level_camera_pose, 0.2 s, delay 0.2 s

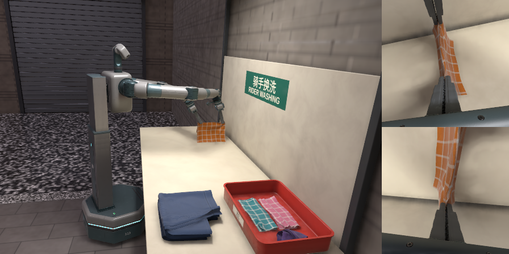R 293 611 2202, 29 95 4, -13 0 99, 3. L 106 612 2177, 51 86 7, 13 0 -99, 2. Base. Camera 775, 1 29 96, 100 -4 0
R573653800529595504487500599003 L526653794551586507513500401002 B500500500

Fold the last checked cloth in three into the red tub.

R569640799528596501498500600000 L523640796550587502503500400000
